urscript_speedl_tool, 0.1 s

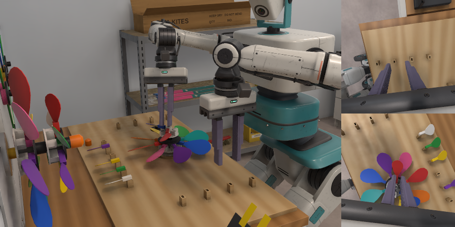R -32 404 1093, -5 95 -31, -99 0 16, 13. L 123 414 850, 0 100 0, -92 0 -40, 41. Base. Camera 533, -1 33 95, 100 4 0

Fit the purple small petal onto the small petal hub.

speedl(in_tool([0.015, 0.198, -0.001, -0.29, -0.13, 0.92]), a=5) # right
rq_move(212) # right
speedl(in_tool([0.000, 0.000, 0.000, 0.00, 0.00, 0.00]), a=5) # left
rq_move(174) # left
set_base([0.000, 0.000, 0.00])
